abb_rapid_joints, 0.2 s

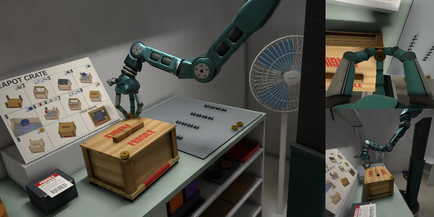R joints -31 36 74 31 -83 131, 505 322 178, 1 0 -100, -11 -99 0, 25, tips 0 -19 153, 18 10 154, -19 11 154. Torso joints 837. Base. Camera -505 752 619, 81 -46 -37, -53 -84 -11
MoveAbsJ [-31.1,35.7,73.8,31.0,-83.3,130.7], vmax, fine, tool0;
g_MoveTo 24.7;
Set_thumb [0.0,-19.3,153.4];
Set_index [18.2,10.5,153.6];
Set_middle [-18.8,10.8,153.6];
Set_torso [837.0];
Set_base [0.0,0.0,0.0];

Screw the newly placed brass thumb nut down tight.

MoveAbsJ [-31.1,35.6,73.9,31.0,-83.3,130.7], vmax, fine, tool0;
g_MoveTo 6.5;
Set_thumb [0.0,5.8,138.1];
Set_index [-13.0,-7.6,130.2];
Set_middle [15.5,-8.3,129.1];
Set_base [0.1,0.0,0.0];
